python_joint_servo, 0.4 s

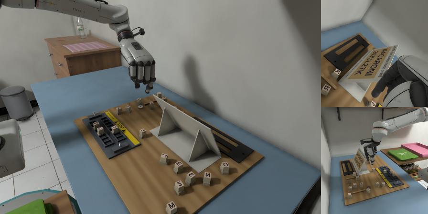R joints 2 24 82 -65 88 63, 669 -153 185, -7 -1 -100, 14 -99 0, 26, tips 21 33 177, 21 100 178, 9 62 105, -14 57 93, -30 55 85. Torso joints 424. Base. Camera 295 -806 511, 51 71 -49, 81 -58 0
arm.servo_j([0.038, 0.421, 1.426, -1.128, 1.544, 1.102])
arm.gripper.move(0.026)
arm.move_thumb(0.021, 0.033, 0.177)
arm.move_index(0.021, 0.100, 0.178)
arm.move_middle(0.009, 0.062, 0.105)
arm.move_ring(-0.014, 0.057, 0.093)
arm.move_little(-0.030, 0.055, 0.085)
torso.move(0.424)
base.move(0.000, 0.000, 0.000)

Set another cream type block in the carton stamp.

arm.servo_j([0.107, 0.742, 1.058, -1.124, 1.542, 0.977])
arm.move_index(0.022, 0.099, 0.178)
arm.move_ring(-0.014, 0.058, 0.093)
